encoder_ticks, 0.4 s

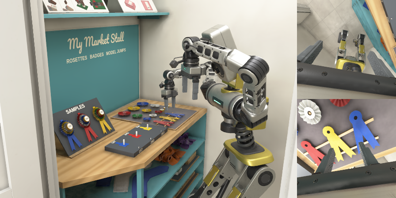R joints 63 121 -64 126 -73 86 63, 210 -455 938, -4 7 -100, -83 -55 -1, 58. L joints 154 34 -110 99 144 -101 61, 313 135 1192, 0 0 -100, 0 -100 0, 110. Torso joints 346. Base. Camera 789 1346 1533, -23 -93 -27, -97 24 0
2765,3427,1324,3482,1215,3024,2770,58,3802,2437,793,3180,3681,895,2743,110,346,0,0,2048

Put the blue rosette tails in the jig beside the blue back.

2794,3520,1235,3493,1161,2964,2530,58,3802,2437,793,3180,3681,896,2743,110,346,0,0,2048
